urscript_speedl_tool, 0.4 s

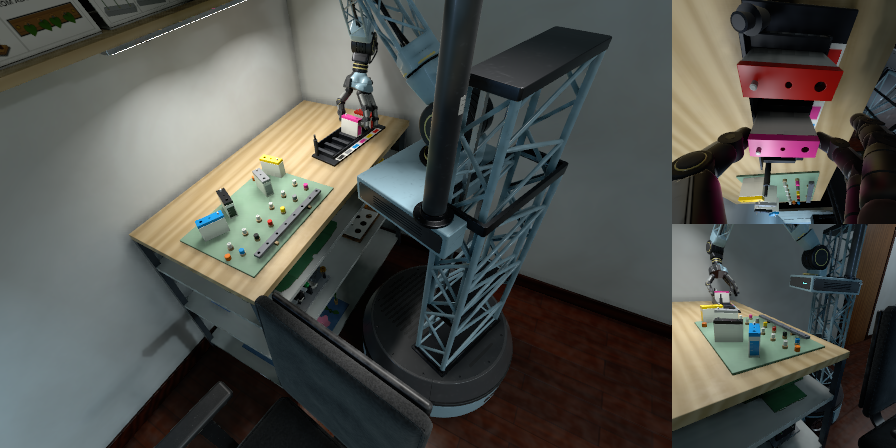R 2 698 1305, -22 92 -32, 77 -4 -64, 78, tips 0 -52 176, 30 95 176, 0 49 177, -30 94 176. Base. Camera 1606, -7 70 71, 100 9 0

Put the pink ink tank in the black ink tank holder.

speedl(in_tool([-0.008, 0.000, 0.035, -0.01, 0.28, 0.02]), a=5)
rq_move(150)
set_thumb([0.000, 0.000, 0.000])
set_index([0.000, 0.000, 0.000])
set_middle([0.000, 0.000, 0.000])
set_ring([0.000, 0.000, 0.000])
set_base([0.000, 0.000, 0.000])
